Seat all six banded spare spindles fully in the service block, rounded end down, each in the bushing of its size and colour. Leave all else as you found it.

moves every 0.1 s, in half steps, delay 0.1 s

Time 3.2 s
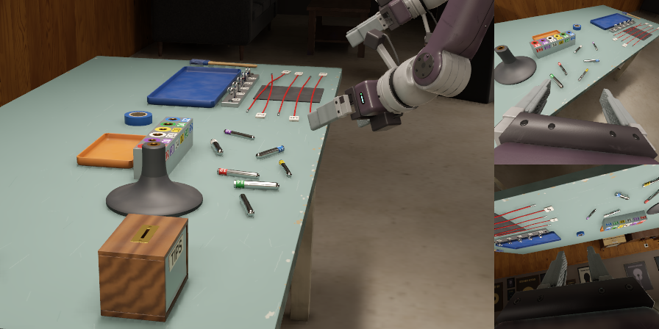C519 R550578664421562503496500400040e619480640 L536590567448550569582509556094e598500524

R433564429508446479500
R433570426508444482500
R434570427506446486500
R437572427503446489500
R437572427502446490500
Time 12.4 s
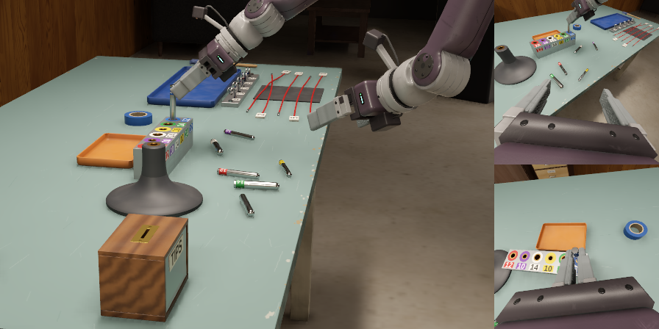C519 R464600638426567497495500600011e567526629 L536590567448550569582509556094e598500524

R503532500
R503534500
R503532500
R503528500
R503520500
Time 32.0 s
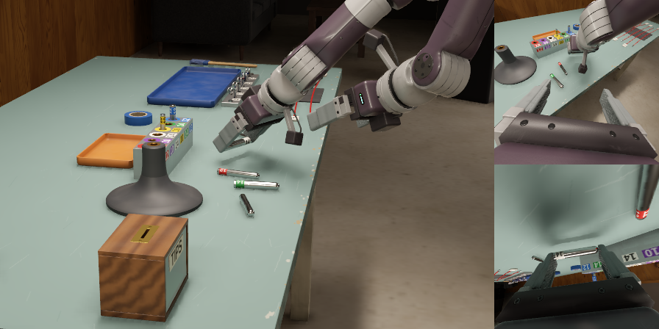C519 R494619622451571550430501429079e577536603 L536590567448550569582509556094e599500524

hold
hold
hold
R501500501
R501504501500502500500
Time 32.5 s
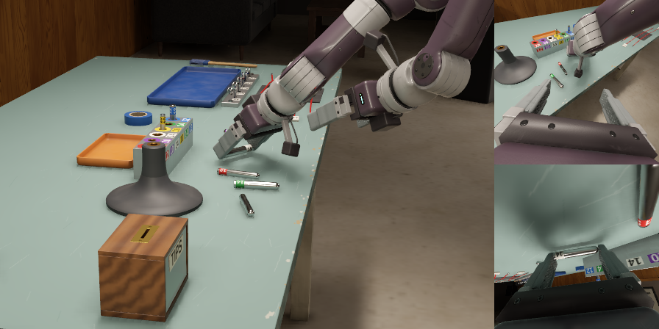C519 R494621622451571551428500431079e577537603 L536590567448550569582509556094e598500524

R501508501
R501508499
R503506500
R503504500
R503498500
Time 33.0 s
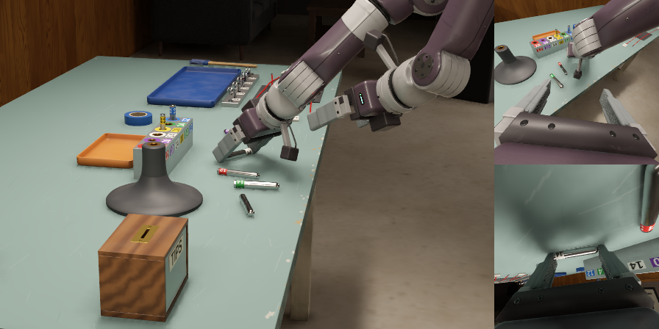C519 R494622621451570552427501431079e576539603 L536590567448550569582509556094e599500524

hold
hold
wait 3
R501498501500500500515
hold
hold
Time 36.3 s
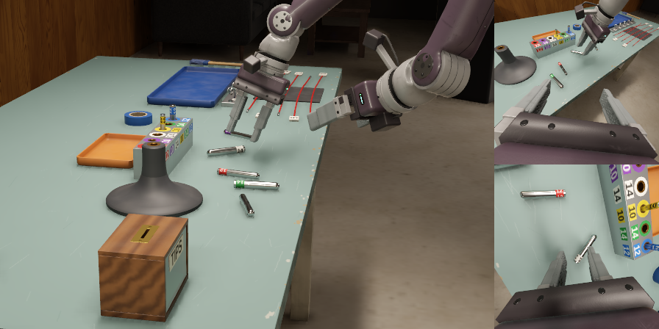C519 R498614624463592486413471539040e576522625 L536590567448550569582509556094e598500524

R500498514457552507500
R500500514459550509500
R498500513459550509500
R498502513462550509500
R500504511464546509500
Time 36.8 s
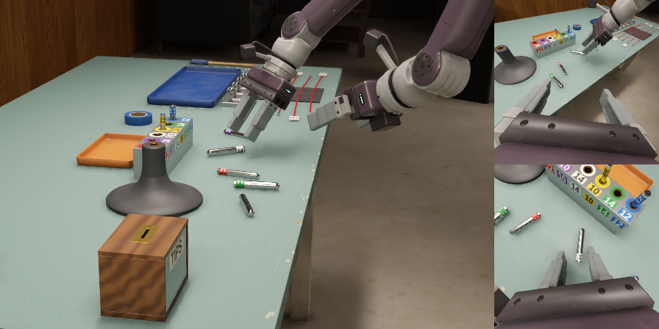C519 R497615628445580474447491585040e581524631 L536590567448550569582509556094e598500524

R500506508473536509500
R501508504481524507500
R501504501491512503500
R503500500497504500500
hold
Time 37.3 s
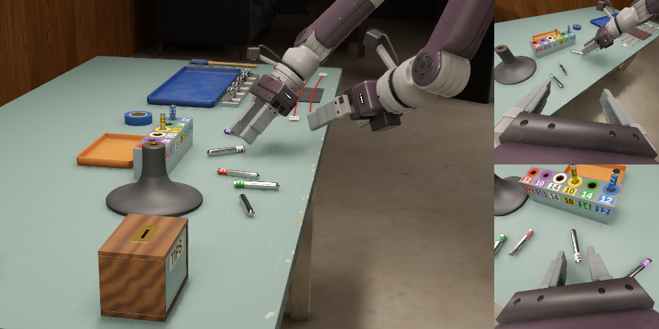C519 R497617629439575474461500592040e584528631 L536590567448551569582509556094e598500524

R501498499
R501500499500500500487
R499502499
R499506499499498501500
R497508497499496501500
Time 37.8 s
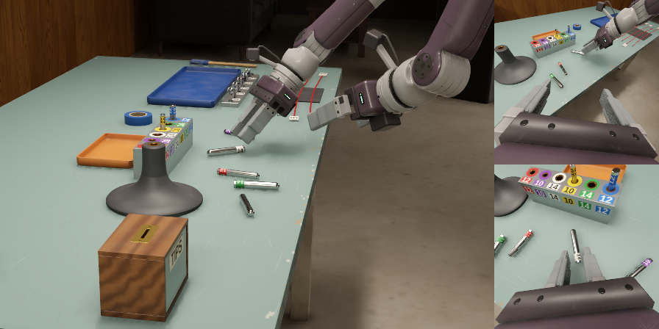C519 R497618629439574473460501592027e583529631 L536590567448550569582509556094e598500524

R497508497
R499508499501498501500
R501510499
R501510499
R501510499
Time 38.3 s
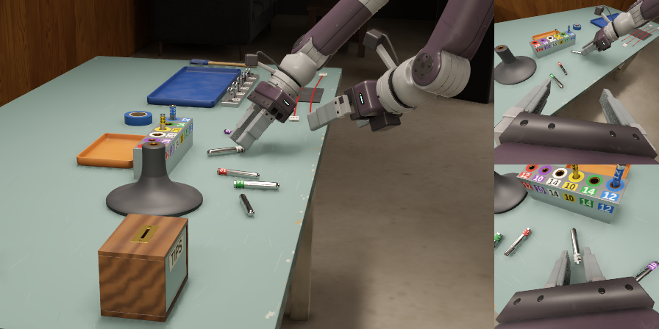C519 R496621629439574473459500591027e582532632 L536590567448550569582509556094e598500524

R501508499
R501506499
R500504497
R500504497
R501504499
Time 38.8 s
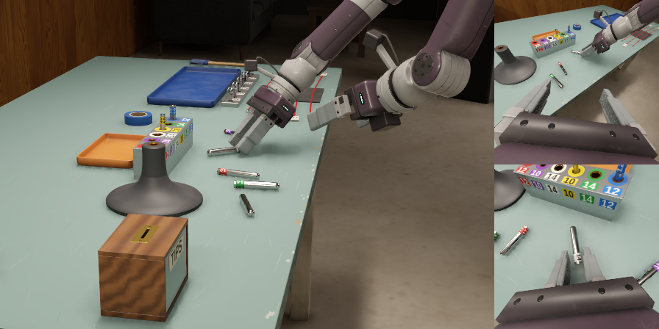C519 R496622628438574473459500591027e582534632 L536590567448550569582509556094e598500524

R501508499
R501498499
hold
hold
hold
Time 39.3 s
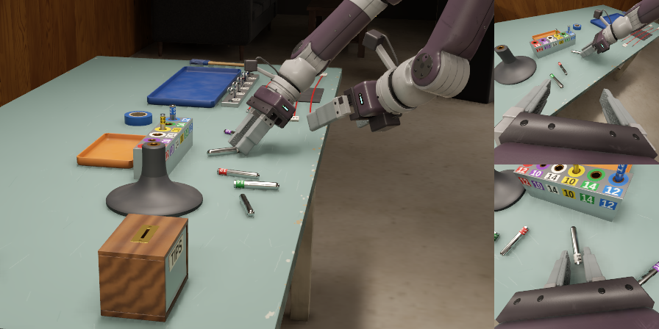C519 R496623628439574472459500591027e582533632 L536590567448551569582509556094e598500524

hold
hold
R501498501500500500473
hold
hold
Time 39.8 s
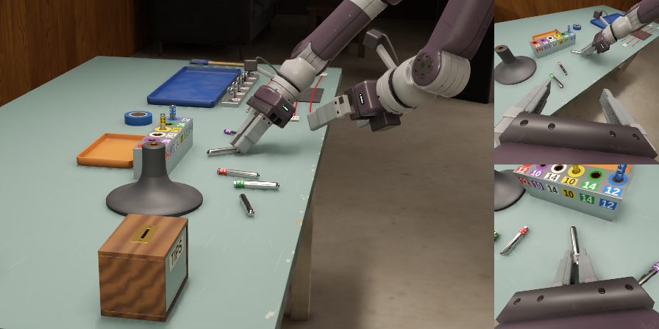C519 R496623628439574472459500591013e582533632 L536590567448550569582509556094e598500524

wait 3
R501482499500498500500
R501462499504494502500
R497444494517480503500
R493436490528466506500
R486434485538454508500
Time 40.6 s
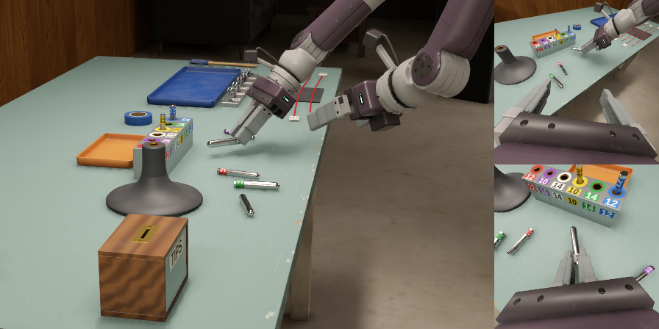C519 R495615628440575472450492587013e582526631 L536590567448550569582509556094e599500524

R479438481545446510500
R475448479548442513500
R472454479548442513500
R472458479548444513500
R472462479549446514500
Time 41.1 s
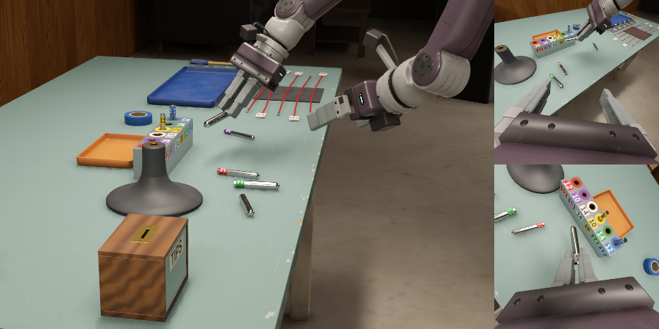C519 R488600623446581477418456536013e579519626 L536590567448551569582509556094e599500524

R471466481549448514500
R469468479549448514500
R468470481552448514500
R467474479552448514500
R467476479552448514500
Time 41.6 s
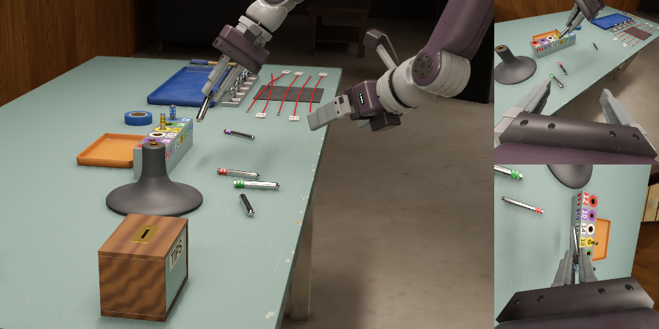C519 R480593618445583488420444477013e576519620 L536590567448551569582509556094e599500524

R465478481553450516500
R464480482553452516500
R462482481553452516500
R464488482556452516500
R462492483556454516500
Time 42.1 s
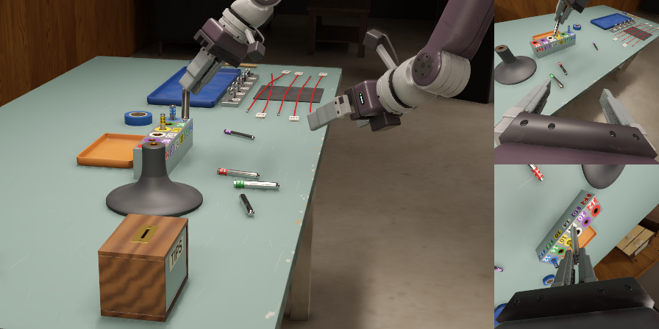C519 R469589613437577502455465418013e572523614 L536590567448551569582509556094e599500524

R462498486553460516500
R466504488548464516500
R475510494536474512500
R483512497525482509500
R492508500513492505500
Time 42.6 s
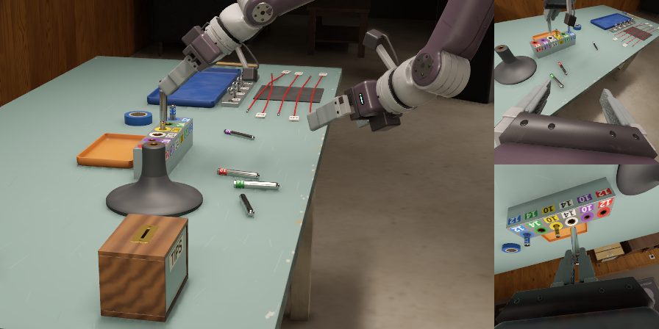C519 R460590610427568510484498401013e569531610 L536590567448551569582509556094e599500524

R499504501504498502500
hold
R504498502
hold
R500506500
R499514499
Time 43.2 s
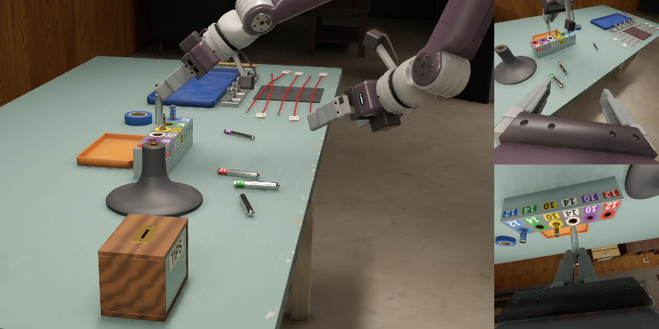C519 R460592611427567511485500401013e568533610 L536590567448550569582509556094e599500524

R499518499
R500514500
R503518500
R503524500
R503530500
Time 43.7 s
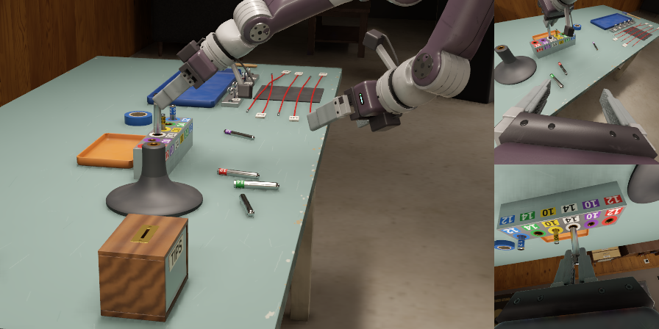C519 R459597610427567511485500401013e568537610 L536590567448550569582509556094e599500524

R503534500
R503534500
R504532502
R504520502
R504510502
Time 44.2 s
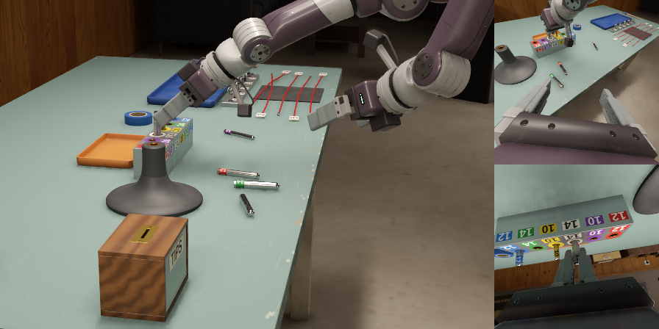C519 R459605610427567511485500401013e567543610 L536590567448550569582509556094e599500524

R504506502500500500500
R504506502
R504508502
R504508502
R504508502
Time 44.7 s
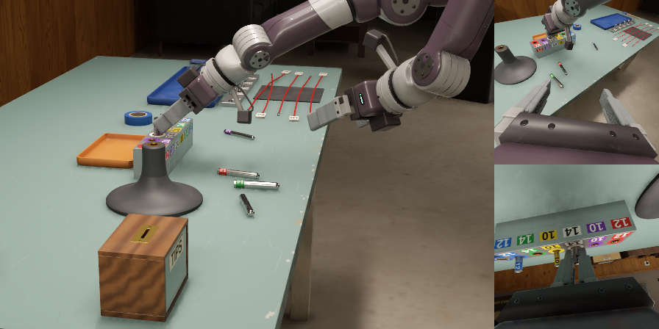C519 R459607610426567511486500401013e567545610 L536590567448550569582509556094e599500524

R504508502
hold
hold
R501500501
R503502503500500497512
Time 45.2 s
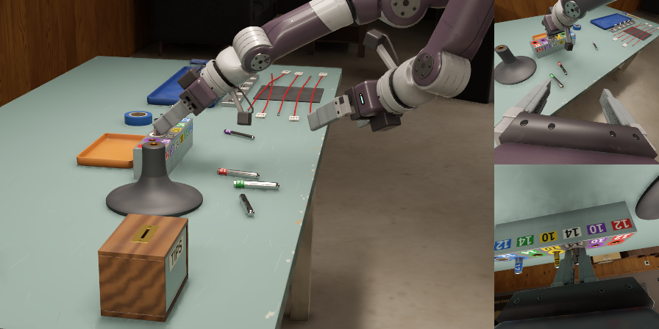C519 R459607610426567511486500401014e567545610 L536590567448550569582509556094e598500524

hold
R503500500
hold
hold
hold
R511486500
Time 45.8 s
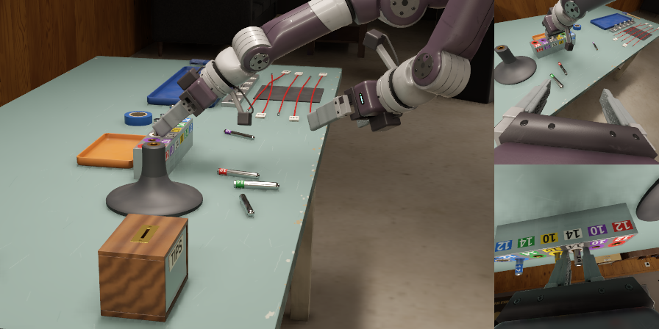C519 R459608610427567511486500401025e566545610 L536590567448550569582509556094e599500524

R523472501503498500500
R537462504517486498500
R546460511534474492500
R549468525550466489500
R547480538558460486515
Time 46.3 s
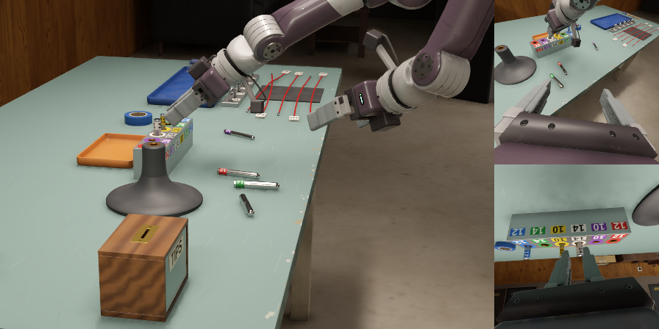C519 R467601612427568513499517401025e573532610 L536590567448550569582509556094e598500524

R544490544561456483500
R542496548561456481500
R541500549561456481500
R542502551560456479500
R541504552559456478500
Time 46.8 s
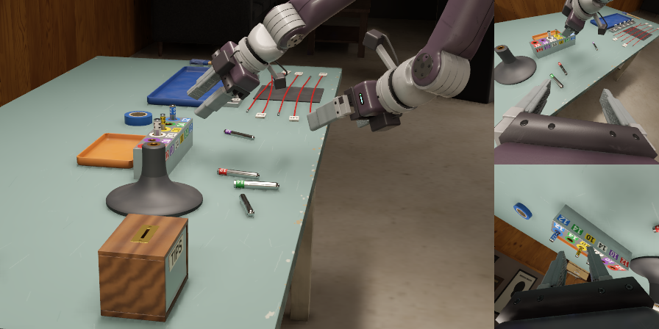C519 R478599623431569522540561432040e578524614 L536590567448550569582509556094e598500524

R540508551559456478500
R538510552557456476500
R537512551557456476500
R535514552556456475500
R535516552555456473500
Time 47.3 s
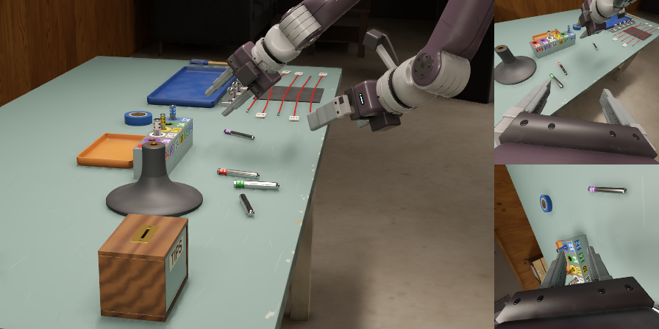C519 R488602638436570531573568498040e581520618 L536590567448550569582509556094e598500524

R535518552555456470500
R534520550555456470500
R533524546553456469500
R533528546552456468500
R529532542549458467500
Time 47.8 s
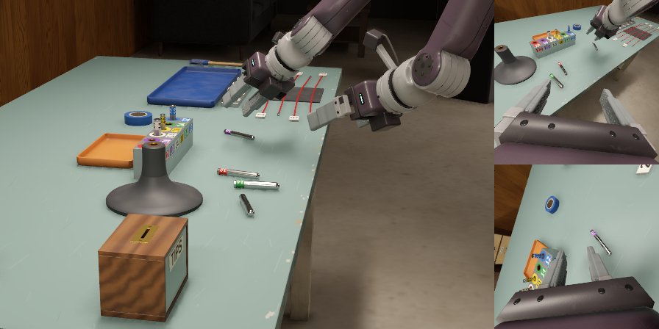C519 R497609651441570540576532556040e581520622 L536590567448550569582509556094e598500524

R524534537545462472500
R518534525535470476500
R511528514523480484500
R505516506512490492500
hold
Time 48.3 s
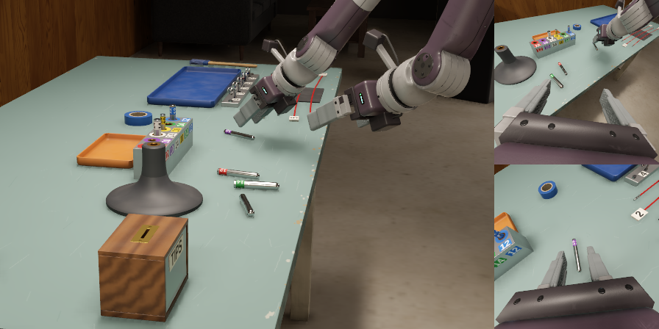C519 R500616657444570545563501578040e579524625 L536590567448551569582509556094e598500524

hold
hold
R500500497500500500487
R500504494
R500508494
R500508494
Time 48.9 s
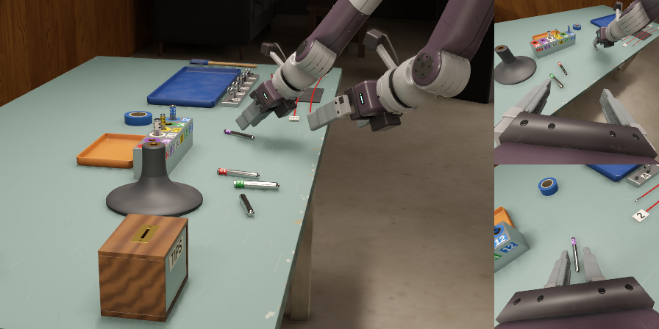C519 R500618656444570545563500578027e578525624 L536590567448551569582509556094e598500524

R500508494501498501500
R500508497
R499508499
R500510500
R499508501
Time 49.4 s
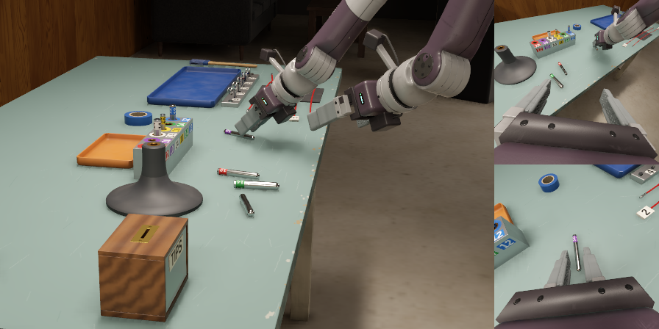C519 R499620656444569545562499579027e578528624 L536590567448550569582509556094e598500524

R499506501
R500506500
R500506500
R499504501
R496506501
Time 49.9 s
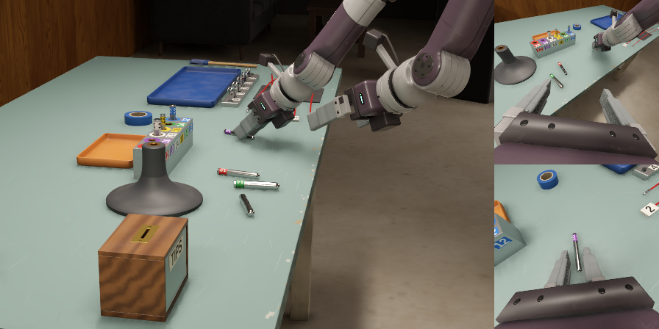C519 R499622656444569545562500579027e577530624 L536590567448550569582509556094e598500524

R497508503
R500500500
hold
hold
hold
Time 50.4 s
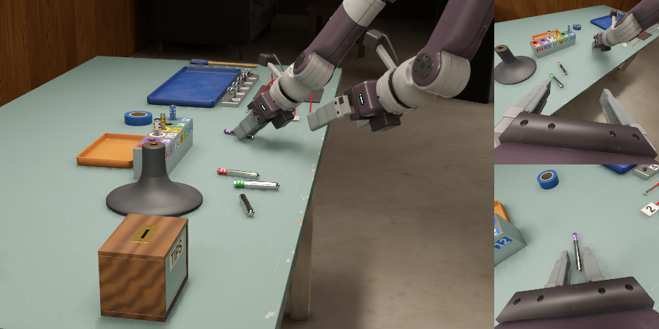C519 R499622656444569545562500579027e577530624 L536590567448551569582509556094e598500524

hold
hold
R501500501500500500473
hold
hold
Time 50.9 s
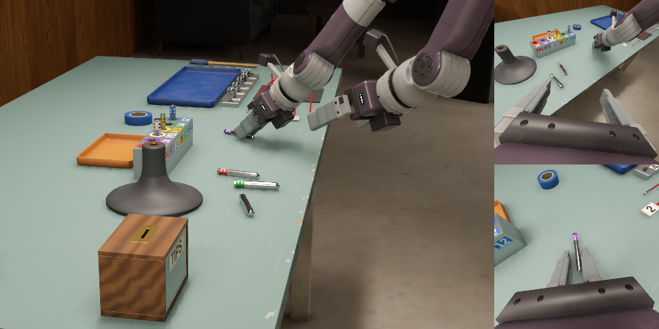C519 R499622656443569545562500579009e577530624 L536590567448550569582509556094e598500524

R501500501500502500500
hold
hold
R501484499499496499500
R503470497500490494500
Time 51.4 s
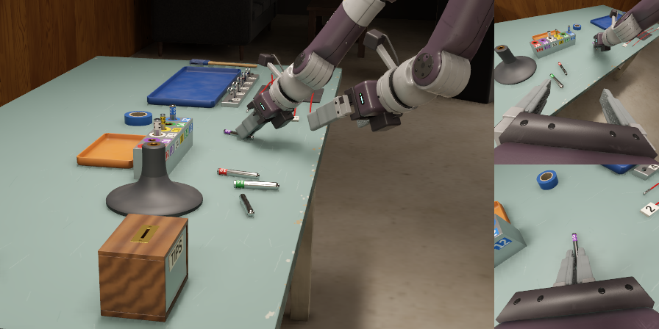C519 R499622656444570544562500579009e577529624 L536590567448551569582509556094e598500524

R506466489499476484500
R512472478498458474500
R516478468497446473500
R518486464495442474500
R518492467495448477500
